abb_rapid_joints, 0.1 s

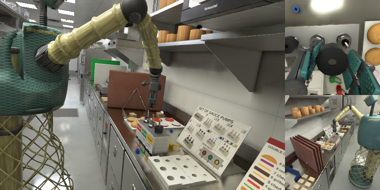R joints 139 48 23 113 -67 -56 -109, 666 -362 265, 0 2 -100, 53 85 1, 52. Torso joints 833. Base. Camera -78 -1327 544, 56 81 -19, 83 -55 11
MoveAbsJ [139.4,47.8,22.5,113.3,-67.0,-55.5,-108.8], vmax, fine, tool0;
g_MoveTo 52.4;
Set_torso [833.0];
Set_base [0.0,0.0,0.0];

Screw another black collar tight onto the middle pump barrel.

MoveAbsJ [139.4,52.4,23.2,113.1,-70.3,-58.7,-131.9], vmax, fine, tool0;
g_MoveTo 39.5;
